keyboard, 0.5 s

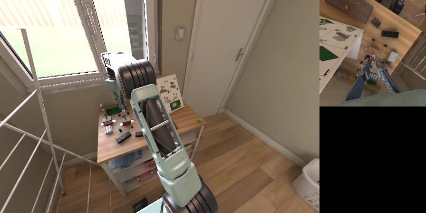R -253 416 574, 0 100 0, -40 0 -92, 19. Base. Camera 596, 0 60 80, 100 0 0

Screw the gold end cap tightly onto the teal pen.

> r10 s1 z11
